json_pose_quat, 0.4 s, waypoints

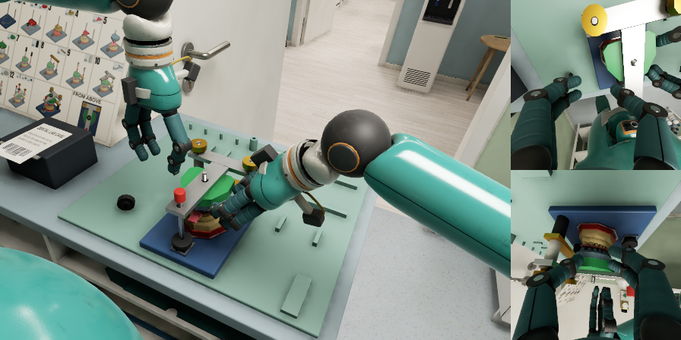R 401 -47 97, 13 66 -74, -99 5 -14, 35, tips 0 -27 145, 12 26 147, -12 25 147. L 388 71 143, -1 -3 -100, -27 -96 3, 42, tips 0 30 145, 12 -29 147, -12 -29 146. Base. Camera 24 -224 467, 75 29 -60, 41 -91 8
{"right": {"position": [0.401, -0.047, 0.097], "rotation": [0.302, -0.661, 0.657, 0.199], "gripper": 0.035, "thumb": [0.000, -0.027, 0.145], "index": [0.012, 0.026, 0.147], "middle": [-0.012, 0.025, 0.147]}, "left": {"position": [0.388, 0.071, 0.143], "rotation": [0.013, 0.991, -0.135, -0.001], "gripper": 0.042, "thumb": [0.000, 0.030, 0.145], "index": [0.012, -0.029, 0.147], "middle": [-0.012, -0.029, 0.146]}, "base": [0.000, 0.000, 0.000]}

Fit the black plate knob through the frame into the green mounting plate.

{"right": {"position": [0.400, -0.047, 0.097], "middle": [-0.012, 0.026, 0.147]}, "left": {"position": [0.382, 0.093, 0.128], "rotation": [0.009, 0.964, 0.266, -0.009], "index": [0.012, -0.029, 0.146]}}
